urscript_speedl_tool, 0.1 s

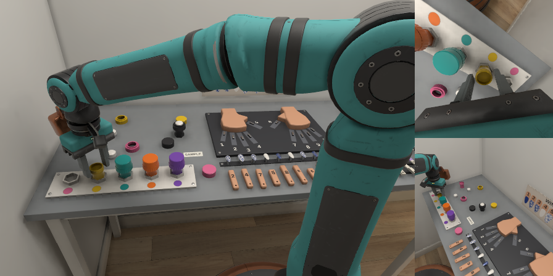R -268 477 509, 0 100 0, -59 0 -81, 45. Camera 527, 3 59 81, 100 -5 0

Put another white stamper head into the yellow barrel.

speedl(in_tool([-0.064, -0.106, -0.187, 0.00, 0.00, -0.44]), a=5)
rq_move(151)
